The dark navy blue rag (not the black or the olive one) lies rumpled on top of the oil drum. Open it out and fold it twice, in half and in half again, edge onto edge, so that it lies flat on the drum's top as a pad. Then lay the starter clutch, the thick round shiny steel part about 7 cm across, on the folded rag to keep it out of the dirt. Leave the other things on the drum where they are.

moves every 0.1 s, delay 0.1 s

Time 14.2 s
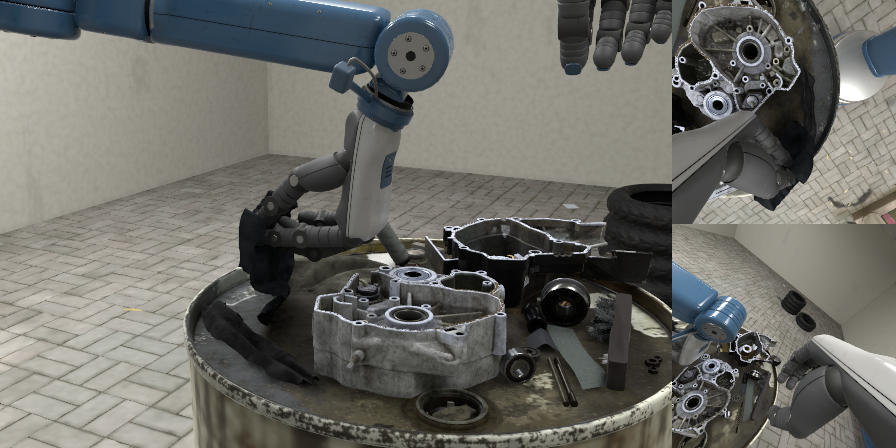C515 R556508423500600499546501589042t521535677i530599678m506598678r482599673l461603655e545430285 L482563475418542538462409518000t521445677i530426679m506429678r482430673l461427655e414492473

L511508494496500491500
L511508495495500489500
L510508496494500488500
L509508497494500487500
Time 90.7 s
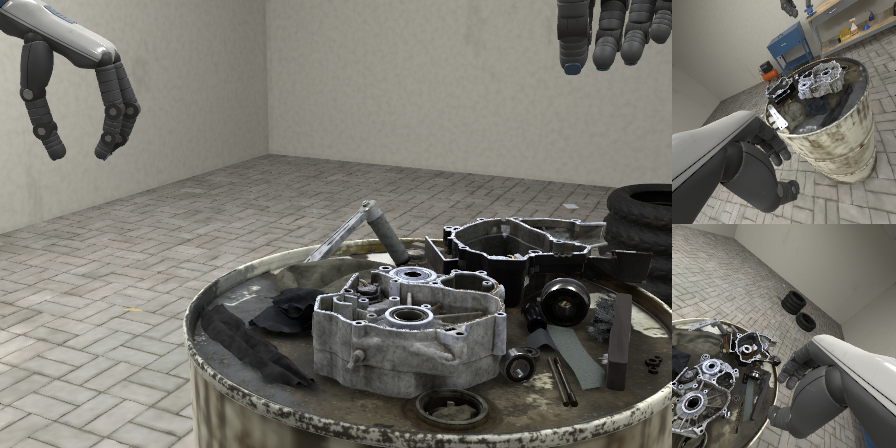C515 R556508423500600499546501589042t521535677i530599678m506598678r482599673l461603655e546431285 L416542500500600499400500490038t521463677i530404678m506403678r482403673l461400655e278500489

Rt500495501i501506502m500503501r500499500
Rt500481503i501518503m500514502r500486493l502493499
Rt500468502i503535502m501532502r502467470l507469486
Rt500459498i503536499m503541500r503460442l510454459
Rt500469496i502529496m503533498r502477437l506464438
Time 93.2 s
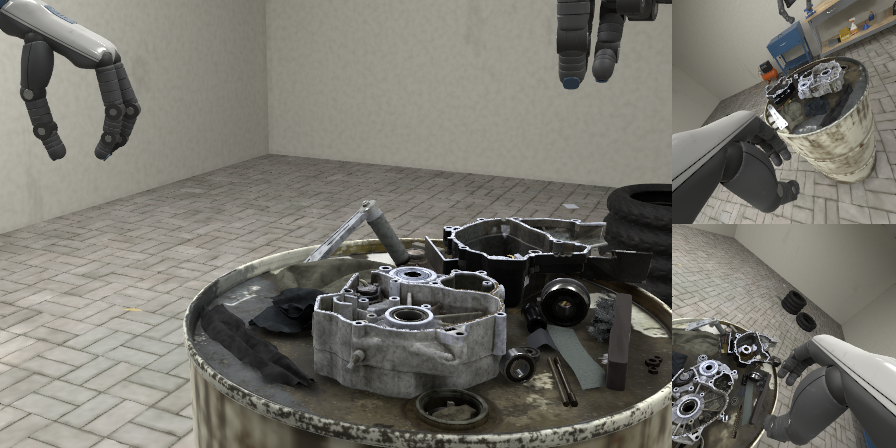C515 R558512426500600499546501589062t521522677i533607678m509604678r486557594l470555585e547431289 L416542500500600499400500490038t521463677i530404678m506403678r482403673l461400655e279500489

R508502495502501500500t500501500m500498500l500500499
R510504494502502499500t501511498i500492498m500492498r500500497l500500497
R512505494502502499500t500501500i500498500m500499500r500500499l501500500
R513507494502502500500t500503500r500500501l501500501
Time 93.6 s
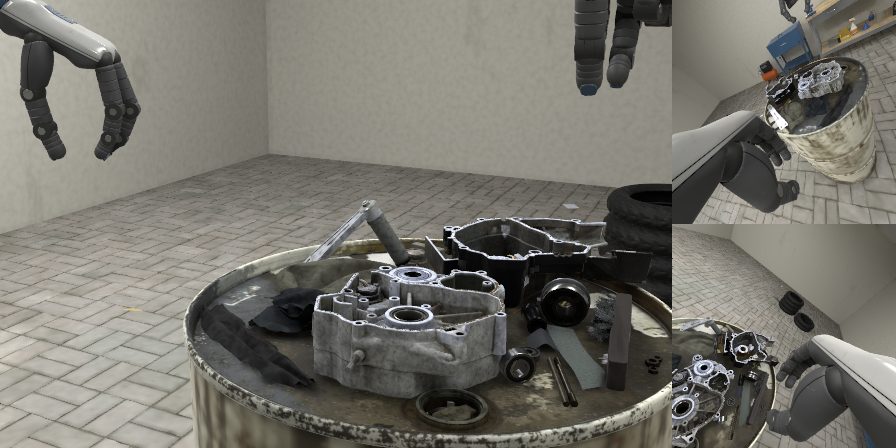C515 R562513425500600502548499588042t522533676i533597677m509596677r486557592l470556583e548436285 L416542500500600499400500490038t521463677i530404678m506403678r482403673l461400655e279500489

R514508494502502500500t500509499i500497500m500498500r500500499l500500499e504517495
R514510494502502499500t500501500i500501500m500501500r500500501l500500501e505521495
R515512495503502499500e505524495
R515514496503502499500l500500501e505524495
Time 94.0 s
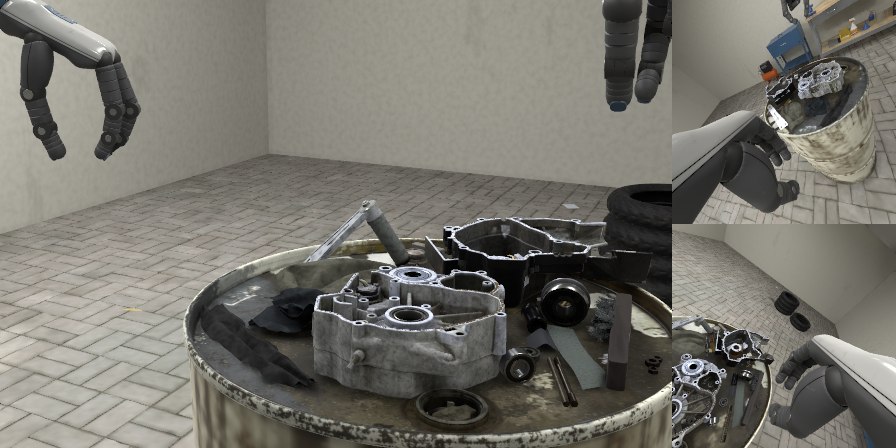C515 R568517423500600505550496586037t522538676i533596678m509596677r486557593l470556584e548442282 L416542500500600499400500490038t521463677i530404678m506403678r482403673l461400655e278500489

R513516497503501500500e506528497
R511517499503501500500e507532499
R509519501e508535499
R508520504502500499500l501500500e509538504
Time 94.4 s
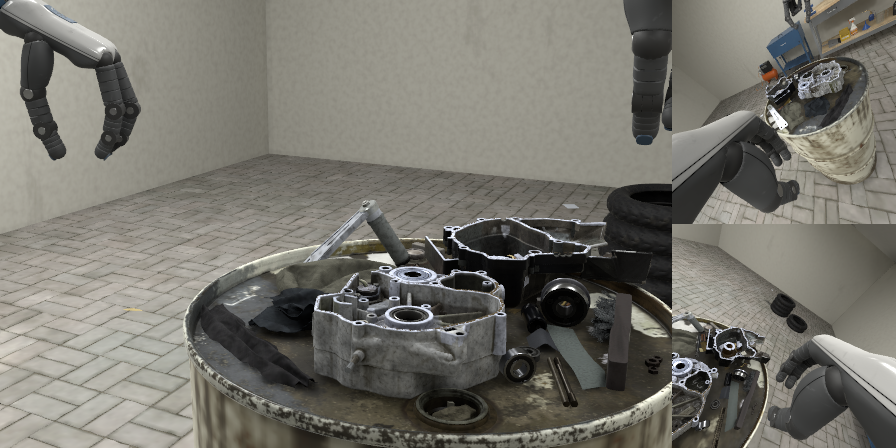C515 R574524423500600509552492585044t521534676i533599678m509599678r486557594l469555585e550451280 L416542500500600499400500490038t521463677i530404678m506403678r482403673l461400655e278500489

R506521507503500499500e508538504
R503522509503499499500e508539507
R501521511502498499500e508537509
R499520514502498499500e508534514
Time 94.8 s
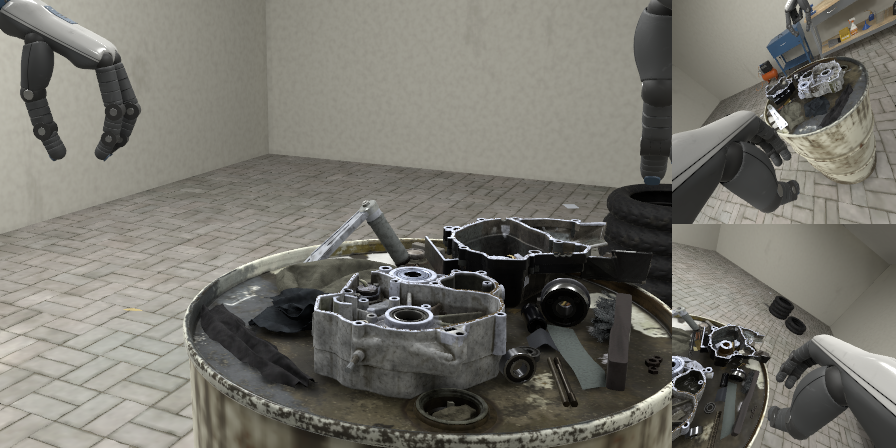C515 R577535426500599513551489585044t521534676i533599678m509599678r486557594l470555585e553467281 L416542500500600499400500490038t521463677i530404678m506403678r482403673l461400655e278500489

R497521516502498499500
R495520519502497498500
R493518520502497497500e507530518 Le502501501
R491517521502496497500e507524519
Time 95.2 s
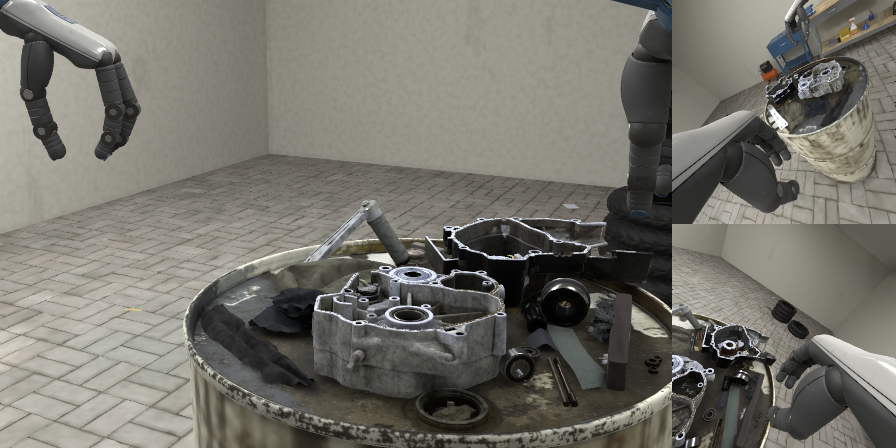C515 R577543433500599515548487587044t521534676i533599678m509599678r486557594l470555585e555477286 L416542500500600499400500490038t521463677i530404678m506403678r482403673l461400655e278500489

R489515524503496497500e507522522 L498499499
R487518527502495497500e507526524
R488514524501495497500e506522523
R490510519501496498500e505514521
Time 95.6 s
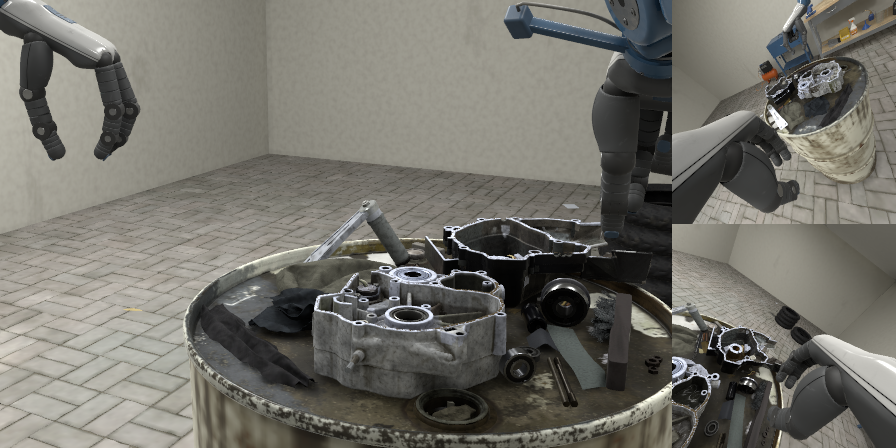C515 R573550442503598517542483589044t522534676i533599678m509599678r486557594l470555585e557485293 L416542500500600499400500490038t521463677i530404678m506403678r482403673l461400655e278500489

R489508519501496498500e505512520
R489505517501497497500e504511519
R489505515501497497500e503512517
R491504513501497498500e503508516
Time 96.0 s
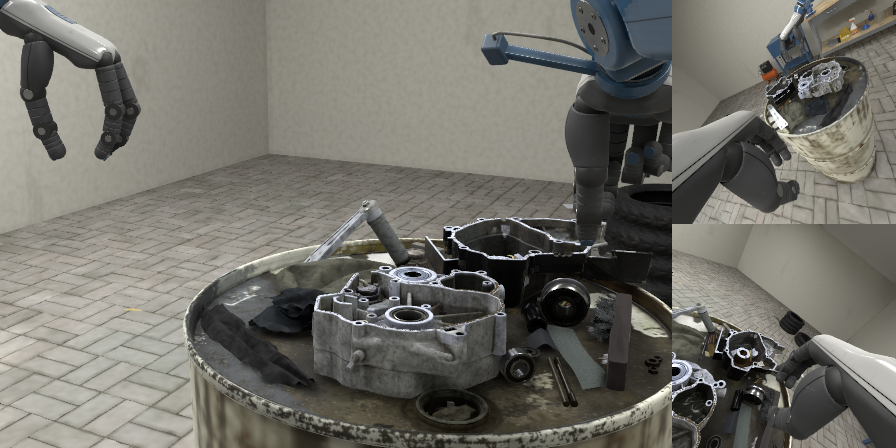C515 R569554451505598518536481591044t522534676i533599678m509599678r486557594l470555585e559490301 L416542500500600499400500490038t521463677i530404678m506403678r482403673l461400655e278500489

R493503511501498499500
R495501509501498499500
R496501505
R496500502501499499500
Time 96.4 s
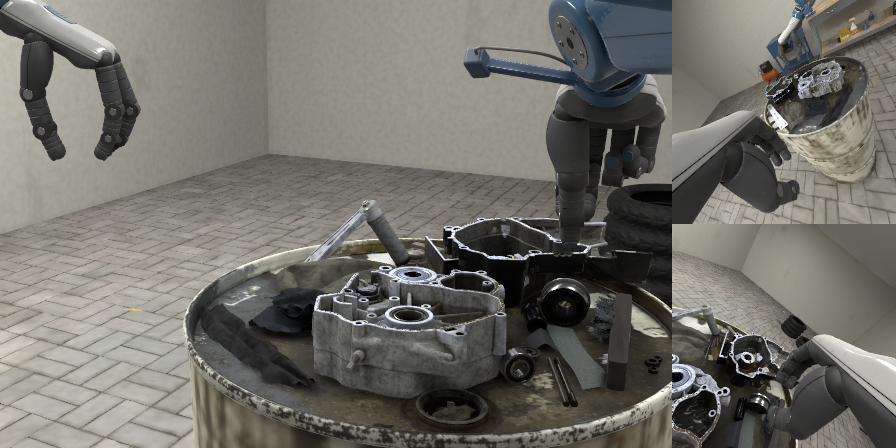C515 R567556456506598519533480592044t522534676i533599678m509599678r486557594l470555585e560492304 L416542500500600499400500490038t521463677i530404678m506403678r482403673l461400655e278500489

hold
hold
hold
hold
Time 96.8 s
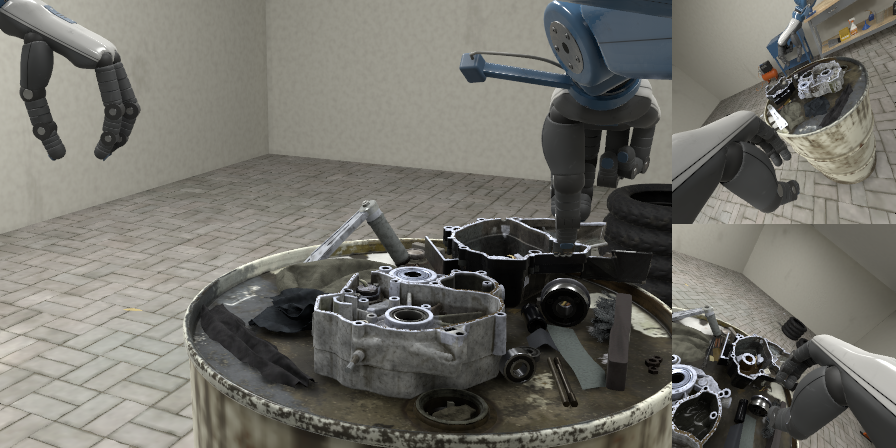C515 R567556456507598520532479592044t522534676i533599678m509599678r486557594l470555585e560492305 L416542500500600499400500490038t521463677i530404678m506403678r482403673l461400655e278500489

R500503501
R500507502
R500515504500499500500
R501520506
R501522506500499500500
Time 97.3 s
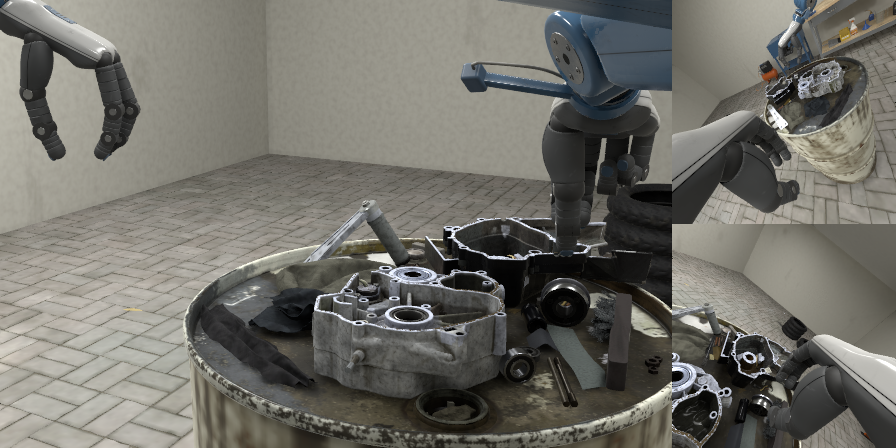C515 R567560458507598520532479593044t522534676i533599678m509599678r486557594l470555585e560494306 L416542500500600499400500490038t521463677i530404678m506403678r482403673l461400655e278500489

R501520505500499499500
R500517504500499499500
R500515503
R500513502
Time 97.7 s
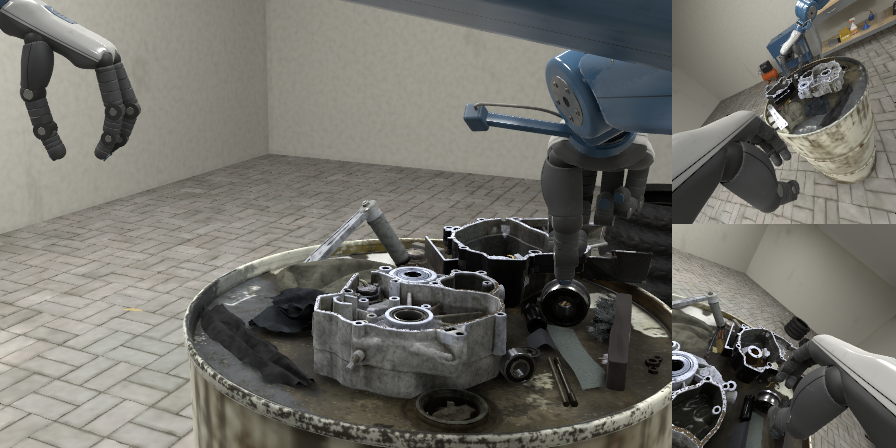C515 R568569460506598519530480593044t522534676i533599678m509599678r486557594l470555585e560498309 L416542500500600499400500490038t521463677i530404678m506403678r482403673l461400655e278501489

R499513502
R500512502e500505508
R500511502
R500507502
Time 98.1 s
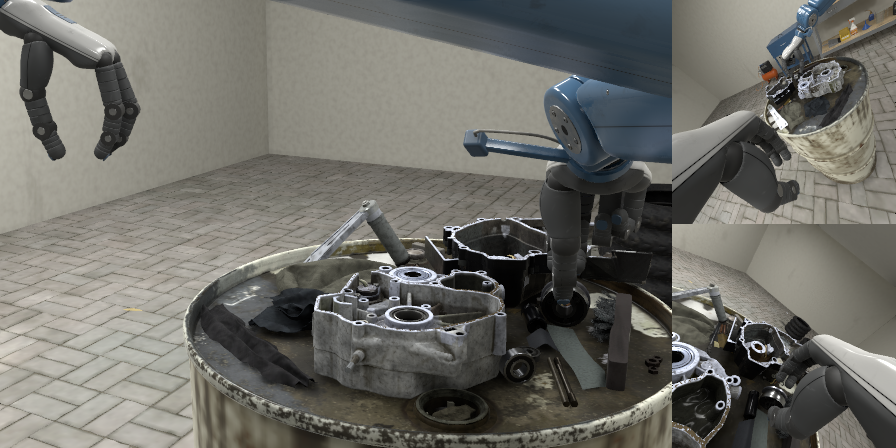C515 R568576461506598519530480593044t522534676i533599678m509599678r486557594l470555585e560501311 L416542500500600499400500490038t521463677i530404678m506403678r482403673l461400655e278500489

R499505501
hold
hold
hold
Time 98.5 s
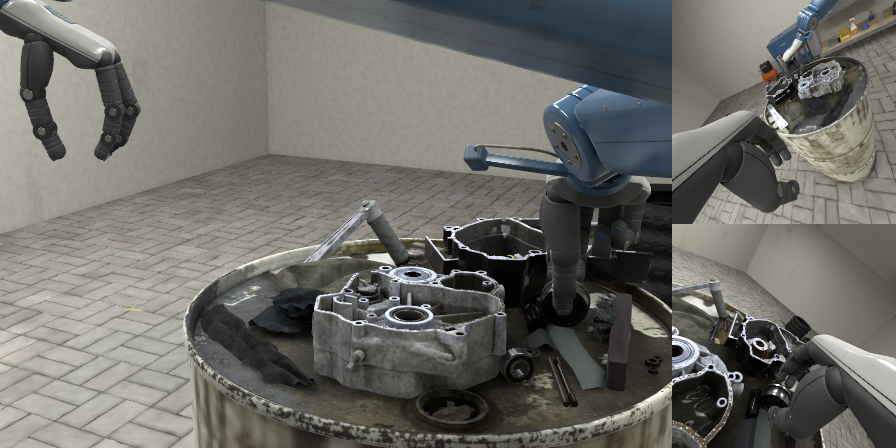C515 R569578462507598520530479593044t522534676i533599678m509599678r486557594l470555585e560502312 L416542500500600499400500490038t521463677i530404678m506403678r482403673l461400655e278500489

hold
Rt500501500i500498500m500499500
Rt500504500i500495500m500495500
Ri500495500
Rt500504500i500495500m500495500
Rt500504500i500495500m500495500
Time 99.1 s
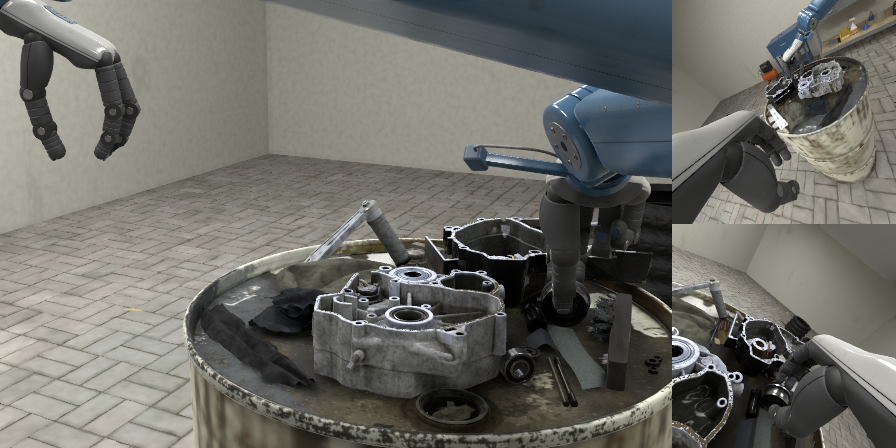C515 R569578462507598520530479593036t522537676i533594678m509594678r486557594l470555585e560502312 L416542500500600499400500490038t521463677i530404678m506403678r482403673l461400655e278500489

Ri500495500m500495500
Rt500503500i500495500m500495500
Rt499504500i501500500m500495500
Ri500501500m500495500
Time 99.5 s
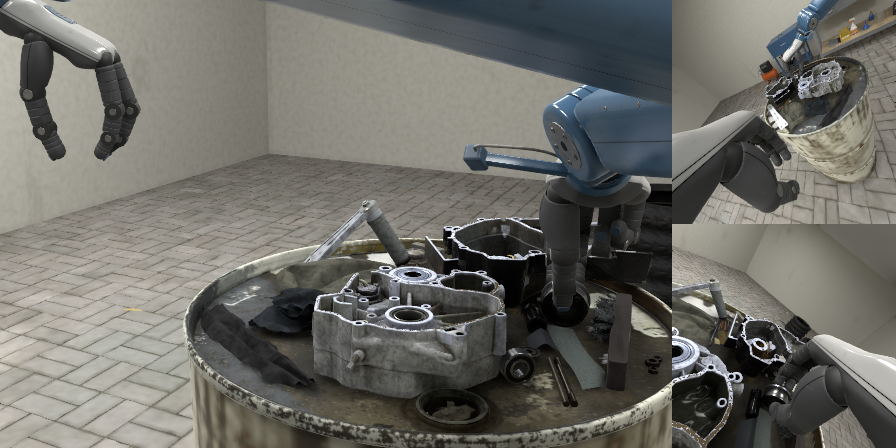C515 R569578462507598520530479593026t522541676i533588678m509588678r486557594l470555585e559502312 L416542500500600499400500490038t521463677i530404678m506403678r482403673l461400655e278500489

Rt500504500m501500500
Rt500504500m500501500
Rt500504500
Rt500504500
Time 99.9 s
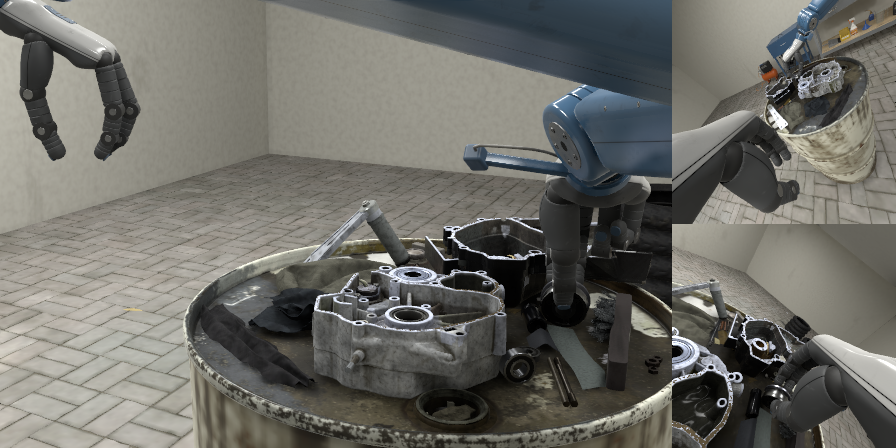C515 R568578462507598520530479593022t521545676i533590678m509587678r486557594l470555585e559502312 L416542500500600499400500490038t521463677i530404678m506403678r482403673l461400655e278500489

Rt500504499i500497499m500497499r500500499
Rt501515495i499491497m500491496r500501496l500500497
Rt502525491i498486496m499486494r500500496l501500496
Rt503529489i498485495m499485493r500500496l501501496
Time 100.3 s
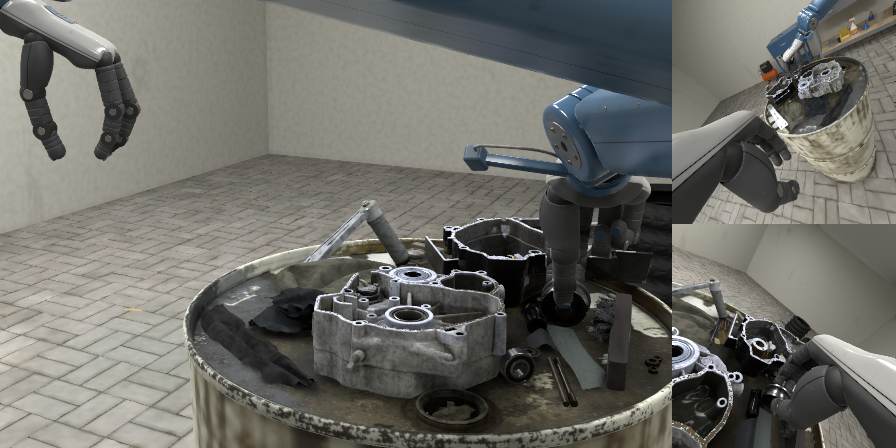C515 R568578462507598519530479593018t522548676i533588678m509587678r486557592l470556583e559502312 L416542500500600499400500490038t521463677i530404678m506403678r482403673l461400655e278500489

Rr500500496l501501496
Rm499485494r500500496l501501496
Rr500501496
Rr500501496l500501497
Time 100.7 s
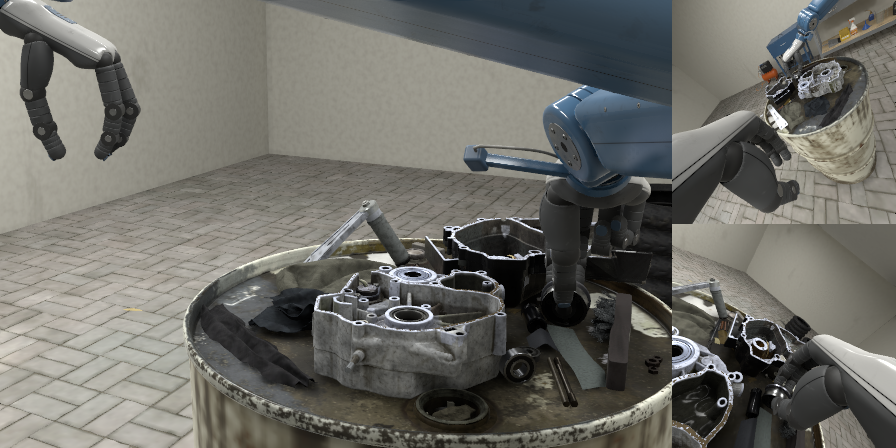C515 R569578462507598520530479593016t522549676i534587678m509586678r486557587l470557578e559502312 L416542500500600499400500490038t521463677i530404678m506403678r482403673l461400655e278500489

hold
Rr499501496l500501497
hold
Rr499501497l500501497
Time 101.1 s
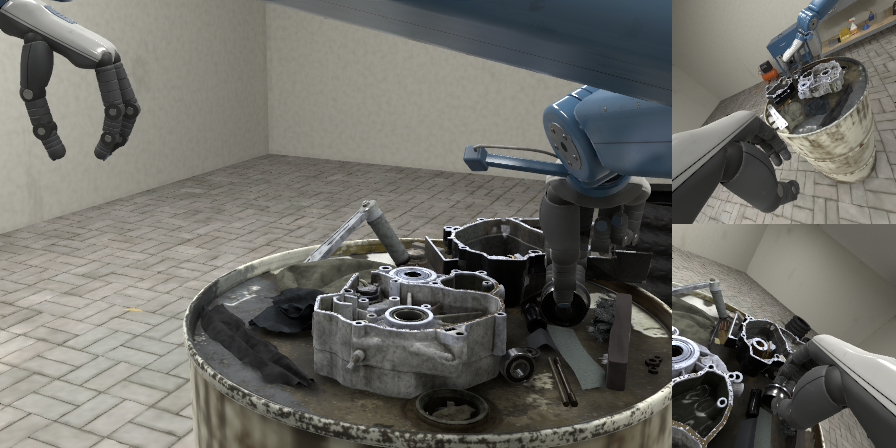C515 R569578462507598520530479593016t522549676i534587678m509586678r486558582l470558574e559502312 L416542500500600499400500490038t521463677i530404678m506403678r482403673l461400655e278500489

hold
Rr500502499l500501499
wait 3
R498495499
R498492498
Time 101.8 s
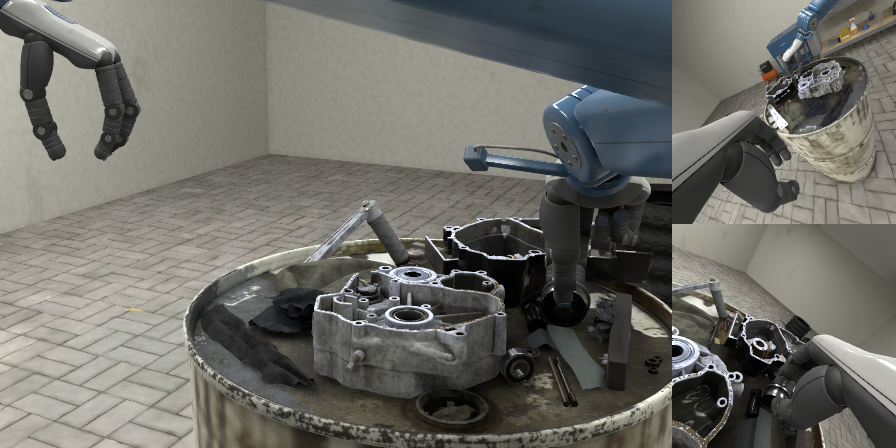C515 R569578462507598520530479593016t522549676i534587678m509586678r486560580l469559572e559502312 L416542500500600499400500490038t521463677i530404678m506403678r482403673l461400655e278500489

R498487498
R498483497
R497478496499499500500
R497475496498499501500
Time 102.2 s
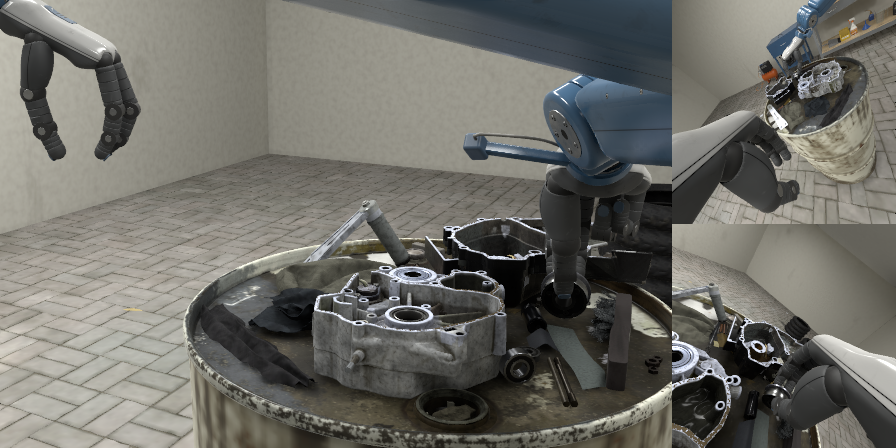C515 R568573461507598520530479593016t522549676i534587678m508586678r486560580l469559572e560499310 L416542500500600499400500490038t521463677i530404678m506403678r482403673l461400655e278500489

R496471497497498501500
R495469498496498501500
R494467499495498501500
R494469499495497502500
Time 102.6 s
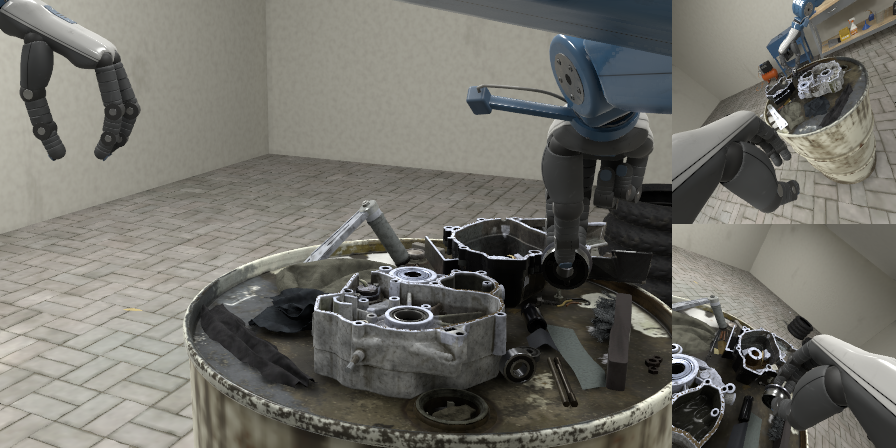C515 R567564460505599516528483594016t522549676i534587678m508586678r486560580l469559572e560496310 L416542500500600499400500490038t521463677i530404678m506403678r482403673l461400655e278500489

R495475499496497501500
R497482499497499501500
hold
R499495499
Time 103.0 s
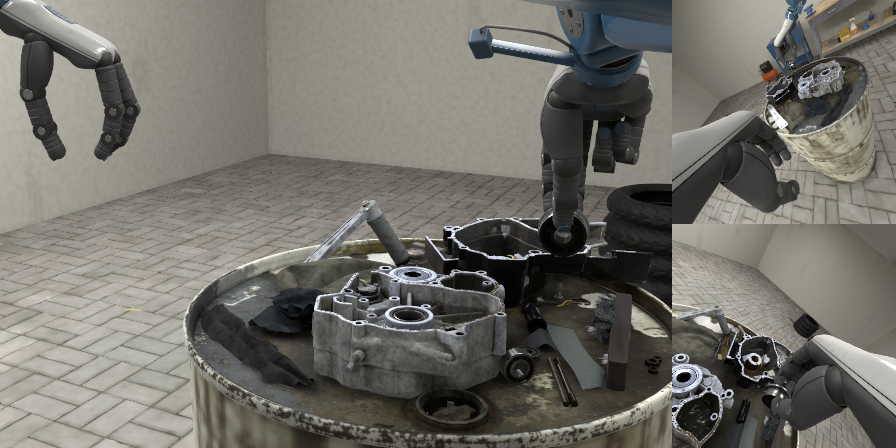C515 R566554459503599510526490596016t522549676i534587678m508586678r486560580l469559572e561494312 L416542500500600499400500490038t521463677i530404678m506403678r482403673l461400655e278500489

hold
hold
R494497500498497499500
R490496502496494499500
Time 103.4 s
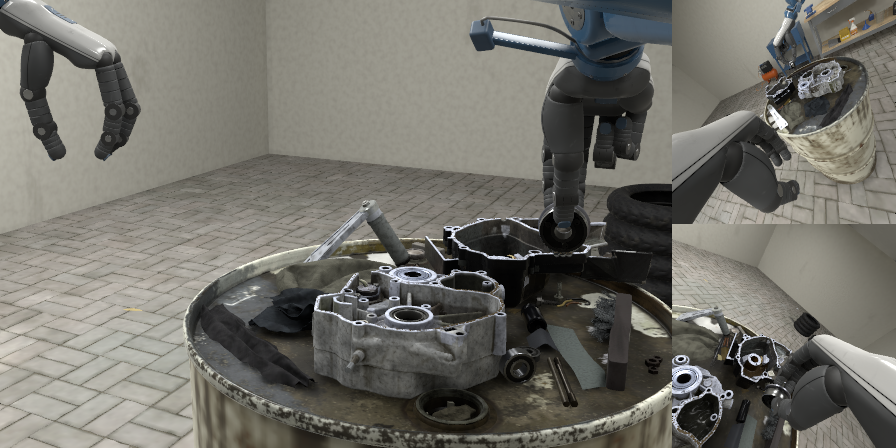C515 R566553459503600510526490596016t522549676i534587678m508586678r486560580l469559572e561493312 L416542500500600499400500490038t521463677i530404678m506403678r482403673l461400655e278500489

R483495504494490499500
R478493505491487499500
R473492506489485498500
R471491506488484498500e502503538
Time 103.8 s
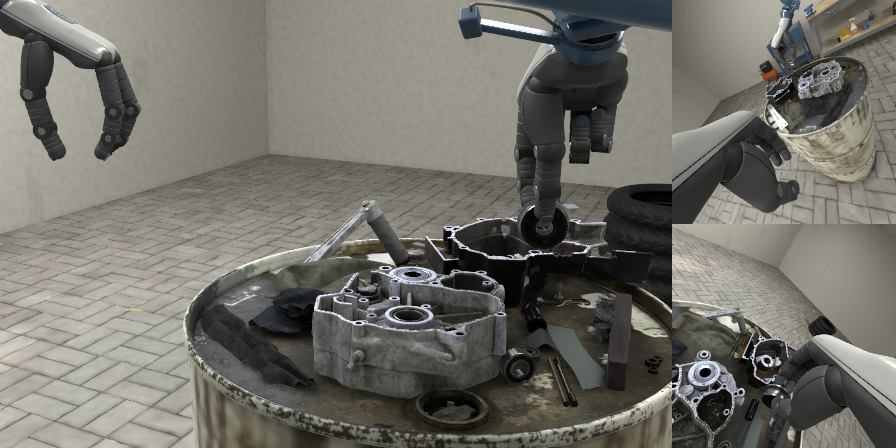C515 R558552461503600500510500600016t522549676i534587678m508586678r486560580l469559572e562495318 L416542500500600499400500490038t521463677i530404678m506403678r482403673l461400655e278500489

R471492506488484498500e502500538
R471491506488484499500
R471492506487484499500
R471492506488483499500
